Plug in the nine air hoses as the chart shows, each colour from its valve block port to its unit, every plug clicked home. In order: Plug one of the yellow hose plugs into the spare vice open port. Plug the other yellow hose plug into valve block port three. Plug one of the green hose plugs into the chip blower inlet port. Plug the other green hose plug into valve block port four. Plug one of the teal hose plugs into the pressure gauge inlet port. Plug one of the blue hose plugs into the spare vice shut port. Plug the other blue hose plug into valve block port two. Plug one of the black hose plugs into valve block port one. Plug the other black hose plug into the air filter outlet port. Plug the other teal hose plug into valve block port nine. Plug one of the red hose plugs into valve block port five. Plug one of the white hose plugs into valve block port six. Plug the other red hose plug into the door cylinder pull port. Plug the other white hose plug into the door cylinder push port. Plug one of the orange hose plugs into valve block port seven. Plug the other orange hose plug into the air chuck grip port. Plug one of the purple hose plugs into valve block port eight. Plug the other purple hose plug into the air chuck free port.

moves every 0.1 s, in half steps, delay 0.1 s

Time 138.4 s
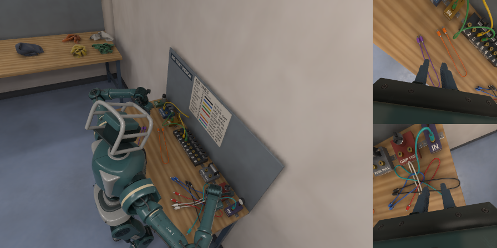C545 R577792393518597516535508407027e539740313 L470770538515596525585500447027e392743537

R453502571502532543500
R453516571502532543500
R454522573503532542500
R454530573503532542500
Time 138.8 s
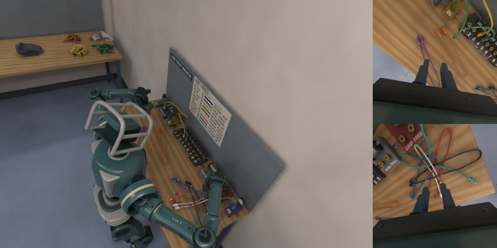C545 R567793408491598515507516402027e550735327 L470770538515596525585500447027e392743537

R454538573503532542500e531508561
R454544573501534541500e528514558
R453548571501534541500
R452552569503532542500
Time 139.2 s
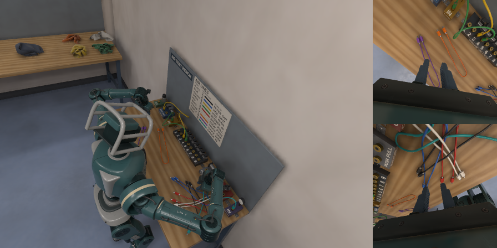C545 R557802424465591521477514404027e557737340 L470770538515596525585500447027e392743537

R454556569505532541500
R454558564503532540500
R454558560502532539500
R461550550503524527500
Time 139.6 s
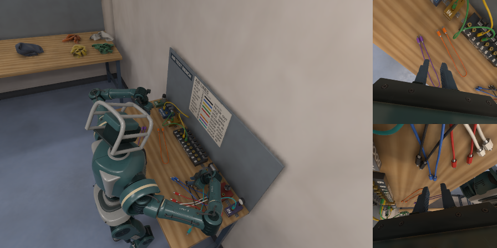C545 R547814439445577533452504412027e561747350 L470770538515596525585500447027e392743537

R472538535502512514500
R484520518502504505500e501508513
Re501498502
hold
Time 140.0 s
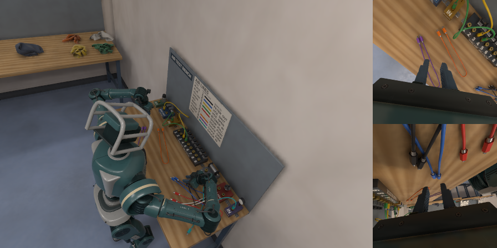C545 R542821445441570539444500417027e561755356 L470770538516596525585500447027e392743537

hold
hold
hold
R486518517
R473536532499500498500
